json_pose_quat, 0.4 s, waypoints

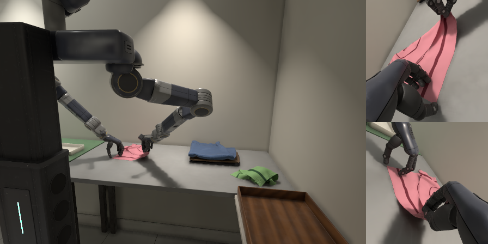R 485 -137 840, 22 22 -95, 67 68 31, 0, tips 15 54 118, 18 58 125, 4 57 124, -13 53 121, -28 55 109. L 496 56 799, 0 0 -100, -71 71 0, 42, tips 15 -18 124, 21 -75 125, 4 -75 125, -13 -76 122, -28 -78 109. Base. Camera -603 -515 1259, 97 14 -21, 15 -99 2
{"right": {"position": [0.485, -0.137, 0.840], "rotation": [0.060, 0.376, 0.913, 0.143], "gripper": 0.000, "thumb": [0.015, 0.054, 0.118], "index": [0.018, 0.058, 0.125], "middle": [0.004, 0.057, 0.124], "ring": [-0.013, 0.053, 0.121], "little": [-0.028, 0.055, 0.109]}, "left": {"position": [0.496, 0.056, 0.799], "rotation": [0.001, 0.384, -0.923, 0.002], "gripper": 0.042, "thumb": [0.015, -0.018, 0.124], "index": [0.021, -0.075, 0.125], "middle": [0.004, -0.075, 0.125], "ring": [-0.013, -0.076, 0.122], "little": [-0.028, -0.078, 0.109]}, "base": [0.000, 0.000, 0.000]}

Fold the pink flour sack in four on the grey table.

{"right": {"position": [0.485, -0.136, 0.840], "thumb": [0.020, 0.071, 0.107], "index": [0.020, 0.038, 0.117], "middle": [0.005, 0.049, 0.120]}, "left": {"position": [0.497, 0.056, 0.790], "thumb": [0.015, -0.018, 0.125], "index": [0.020, -0.076, 0.125], "ring": [-0.013, -0.077, 0.122]}}
